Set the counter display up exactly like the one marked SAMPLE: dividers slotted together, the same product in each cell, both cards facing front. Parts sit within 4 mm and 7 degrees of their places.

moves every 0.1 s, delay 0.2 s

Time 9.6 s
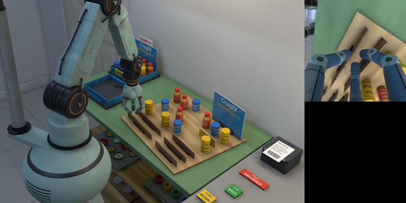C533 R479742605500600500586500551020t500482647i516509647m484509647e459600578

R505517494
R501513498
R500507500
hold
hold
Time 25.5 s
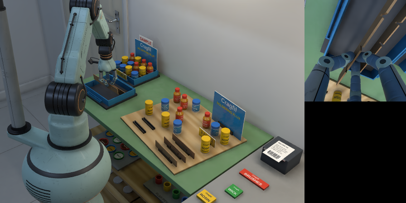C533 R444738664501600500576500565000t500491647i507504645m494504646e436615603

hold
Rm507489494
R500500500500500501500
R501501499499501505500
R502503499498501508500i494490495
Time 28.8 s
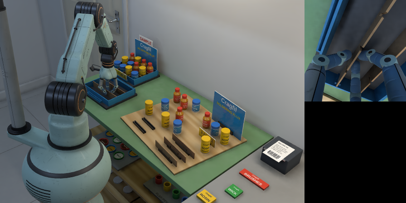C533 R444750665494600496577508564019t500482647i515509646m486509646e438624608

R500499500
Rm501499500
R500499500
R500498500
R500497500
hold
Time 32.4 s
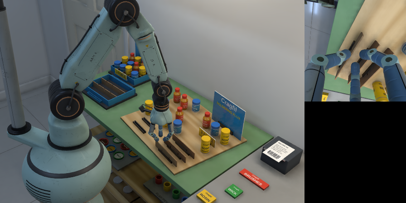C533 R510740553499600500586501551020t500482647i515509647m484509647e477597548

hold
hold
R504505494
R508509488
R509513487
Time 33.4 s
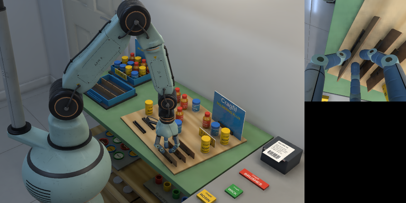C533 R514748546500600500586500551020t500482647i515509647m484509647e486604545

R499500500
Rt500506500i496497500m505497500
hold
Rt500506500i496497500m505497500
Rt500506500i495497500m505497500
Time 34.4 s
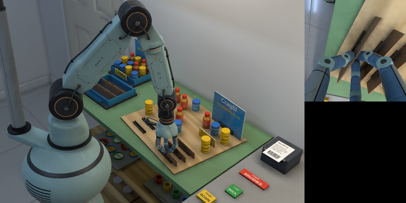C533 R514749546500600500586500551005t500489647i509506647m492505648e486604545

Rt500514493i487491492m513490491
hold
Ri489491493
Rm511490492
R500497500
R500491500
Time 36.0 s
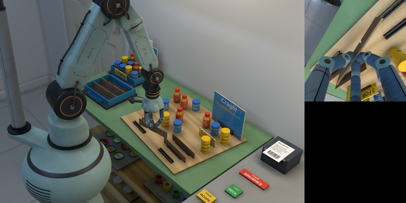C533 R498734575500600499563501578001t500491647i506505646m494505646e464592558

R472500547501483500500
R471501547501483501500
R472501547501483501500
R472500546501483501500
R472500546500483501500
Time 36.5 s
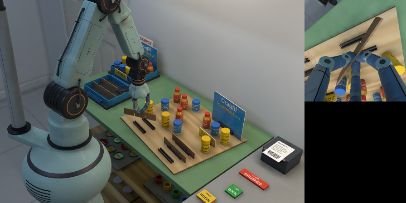C533 R483733600501600499535500594001t500491647i506505646m494505646e456594570

R472500547500483501500i492489493m509489493
R472501547501483501500
R472501545501483500500
R472500546501483500500
R472500546501483501500
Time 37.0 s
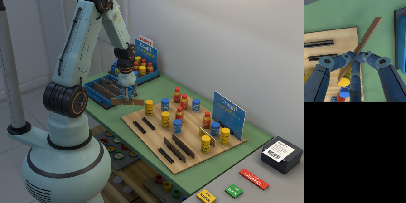C533 R469733626500600499504501600001t500491647i507504646m494505646e448599582

R472500545500483501500
R472500545500483500500
R472500546501483500500
R472501546501483501500
R472501546501483501500t500514492i493489494m508489493
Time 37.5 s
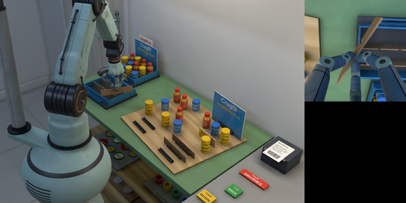C533 R454733651500600499472501596001t500491647i507504646m494505646e440607594

R473501545501484500500
R472502545501484500500
R472503544501483500500
R476506539501486500500
R483510529500490500500
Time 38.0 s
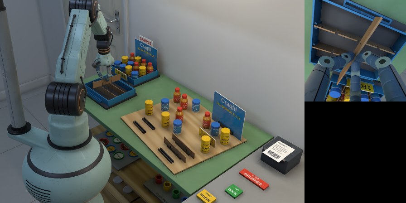C533 R439734676500600499443501582001t500491647i507504646m494504646e433620607

R490509517500494500500t500515492i494490494m507489494
R496504507
hold
hold
R500502500497501500500
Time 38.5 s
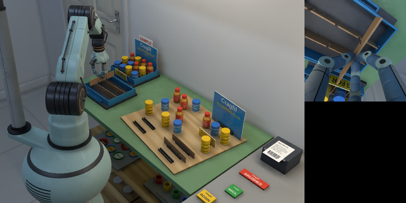C533 R435737685500600499435501576001t500491647i507504646m494504646e430629612

R500505501494502499500
R500506501495501499500
R500506500
R500505500
R500504500
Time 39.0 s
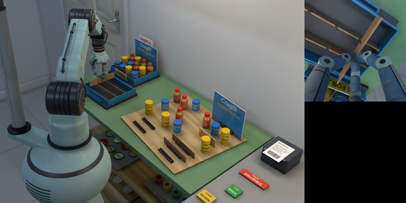C533 R435739685501600493436506577001t500491647i507504646m494504646e430633615

R501503501
R502502501
R501503501
R500505500501500499500
R500508500502500499500
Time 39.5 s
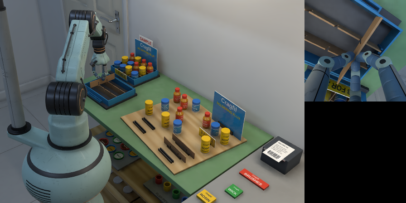C533 R435741685501600493436506577001t500491647i507504646m494504646e430635615

R500510500502500499500
R499510500501500498500
R499510500501500498500
R499509499
R500508500
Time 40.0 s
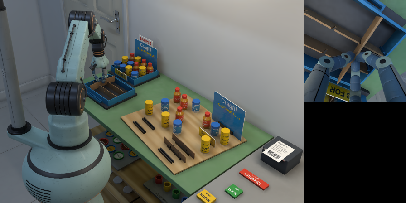C533 R435746685504600495436506577001t500491647i507504646m494504646e429636616

R500506500
R500504500
hold
hold
Rt500508496i497495498m503494497
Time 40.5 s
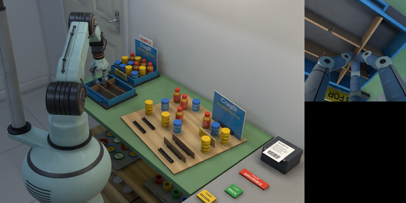C533 R435749685504600495436506577001t500491647i507504646m494504646e429637616

Rt500500501i499500500m501500500
Rt500498500i502501500m498501500
Rt500496500i504502500m496502500
Rt500492499i508504500m492504500
Rt500493499i510505501m491504500
Rt500496499i511505502m490504501
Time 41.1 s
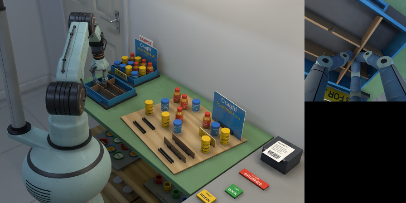C533 R435749685504600495436506577007t500485648i508506645m492506646e429637616

Rt500500499i511505502m490504501
Rt500501500i512505503m489504503
R499501500i512505504m489504504
R499501500i513505504m489504504
R499501500i513505505m488503505
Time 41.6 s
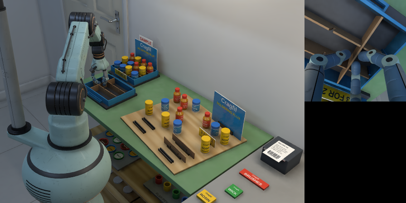C533 R435748685504600496436506577016t500482647i513508644m488508644e429637616

R499501500i513505505
R499500500i513505505
Rm489503504
Ri513504504
hold
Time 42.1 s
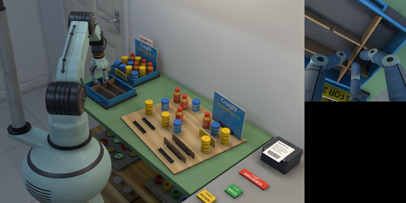C533 R435747685504600496436506577020t500482647i515510646m485509646e429636616

hold
R500496500i513503504
R501490498500501500500m489503503
R506483491500503500500
R512478482500505500500m495500501
R521482470500510500500i495498499m505498499
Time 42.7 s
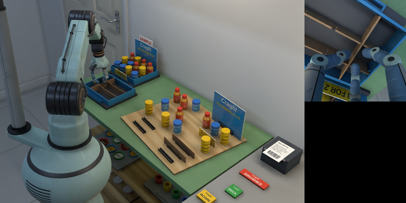C533 R436743684504600496438506578032t500482647i525512650m477511649e430632614

R529488461500516501500i490497497m508498498
R531492457500518501500i489497497m508498498
R532495456500518500500i493498498
R532498456500517500500m502499499
R532499455500518500500
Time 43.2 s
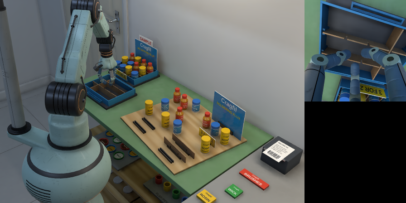C533 R450737663502600496462504592021t500482647i517510647m484509647e438615602

R532499456500518500500
R532500456500517500500
R532500455499518500500
R531500456499518500500
R532500456500518500500
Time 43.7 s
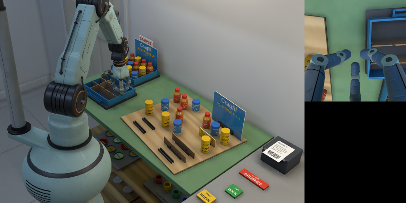C533 R466736638500600497494503600020t500482647i516509647m484509647e447605590

R532500456500517500500
R532500455500517500500
R532500455500518500500
R532500456500518499500
R532501455500518499500
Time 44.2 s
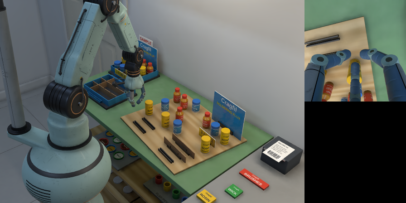C533 R483736613499600498528502596020t500482647i516509647m484509647e457599578

R532500455500518500500
R532500456500518500500
R532500455500517499500
R532501455500517499500
R532501456499517499500
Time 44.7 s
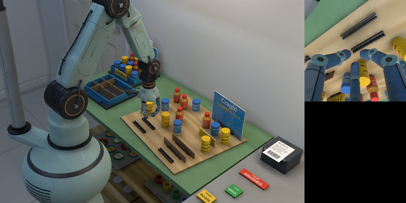C533 R500736588499600500558501581020t500482647i516509647m484509647e467597565

R532502456499518499500
R532503456500518499500
R531504457500517499500
R524507466499513499500
R516510477499508499500
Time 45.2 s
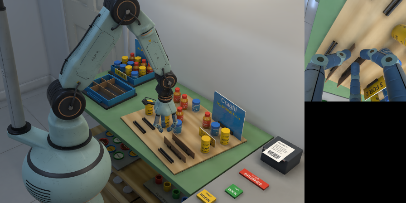C533 R516738564499600501582500558020t500482647i516509647m484509647e477598552

R508507489499504499500
R503503497
hold
R500500500500500500500
hold
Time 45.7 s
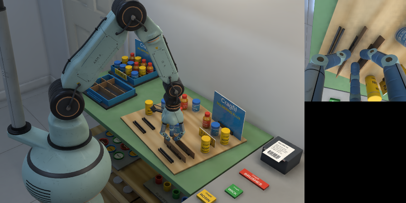C533 R521740558500600500586500551020t500482647i516509647m484509647e481601550

hold
R504504494
R508510488
R508514487
R506516490
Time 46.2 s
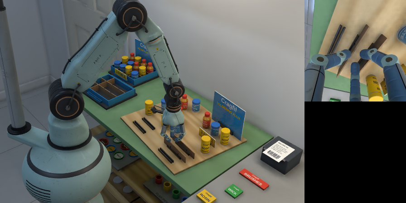C533 R522742555500600500586500551020t500482647i516509647m484509647e483602548

R503514495
R501511498
R500506500
hold
hold
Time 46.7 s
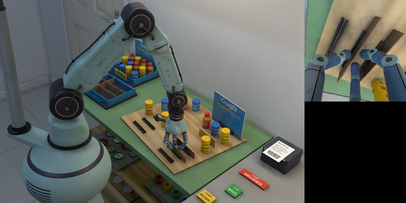C533 R524749552500600500586500551020t500482647i516509647m484509647e488607548

Rt500506500i495497500m505498500
hold
Rt500506500i495497500m505497500
Rt500506500i495497500m505497500
Rt500506500i495497500m505497500
Rt500501499i499499499m505497499
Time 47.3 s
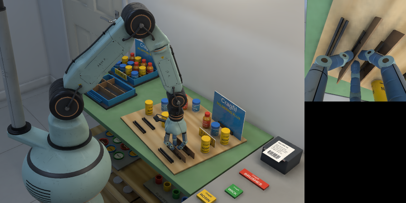C533 R524749552500600500586500551009t500489647i511507647m489507647e488607548

Rm506496499
R500500500t500506497i494496497m505496497
Rt500512495i489493494m507494494
Rt500515493i485490491m511492491
Rt500514493i487490492m512491491
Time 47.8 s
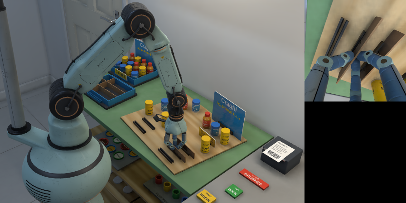C533 R524749552500600500586500551003t500490647i508505647m493505647e488607548

hold
Ri489490492
R500499500m511490492
R500494500
R500487500
R498477503500499500500
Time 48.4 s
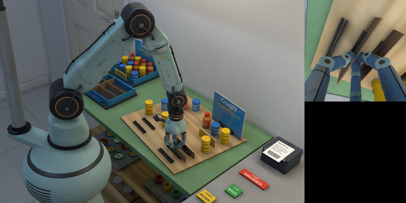C533 R524748552500600500586500551001t500491647i506505646m494505646e487606548

R495470507500498500500
R487467518500493500500
R480469528500488500500
R475476536500485500500i490489492m511489492
R473484539500483501500
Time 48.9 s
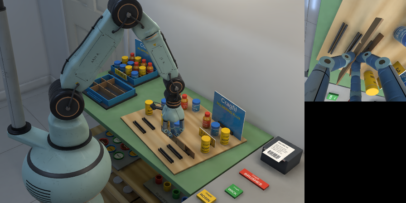C533 R519732560501600500580499559000t500491647i506505646m494505646e474596549

R472490541500482501500
R471494542500482501500
R471496543500483501500
R471498542501483500500
R471500542501482500500
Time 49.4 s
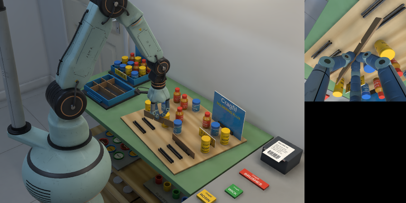C533 R504727582500600499557500582000t500491647i506505646m494505646e462592558

R470500543501482501500
R470500544501482501500
R471501543501482501500t500514493i491489493m510489492
R471501543500482501500
R470501542500483500500
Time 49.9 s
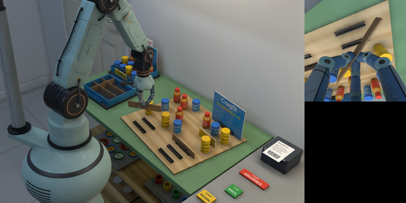C533 R489726606500600500526500596000t500491647i506505646m494505646e455593568

R470500542501483500500
R470500542501482501500
R471500543501482501500
R471500542501482500500
R471500542501483500500
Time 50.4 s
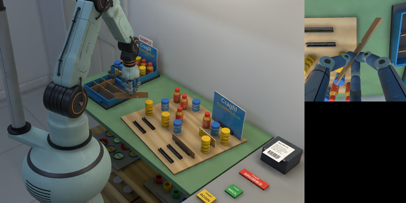C533 R473727629500600500493500600000t500491647i506504646m494504646e448597580

R470501542500483501500
R471501542500482501500t500515492i492489494m509489493
R471502542501482500500
R471504542501483500500
R471506541501483500500
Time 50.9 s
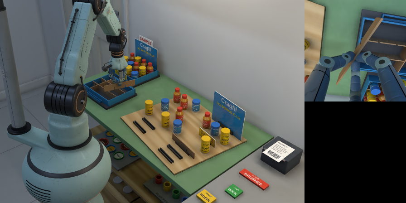C533 R458727653500600500460500592000t500491647i506504647m494504646e441605592

R472511540501483501500
R474515537501484501500
R482520527501489500500
R490522515
R496514505501499500500t500514493i486491491m513492491
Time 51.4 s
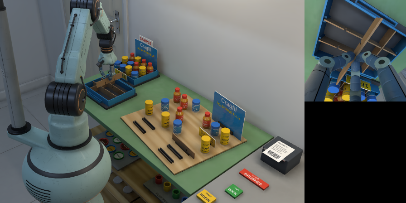C533 R444734673500600500436500577000t500491647i506504647m494504646e435618605

hold
hold
hold
hold
R500501501494499501500
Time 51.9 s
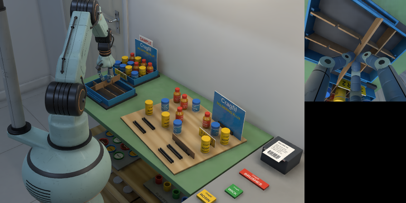C533 R443738674500600501435500576000t500491647i506505647m494505646e435620607

R501502501489499501500
R501504501492500501500
R500505500
R500505499
R500505500
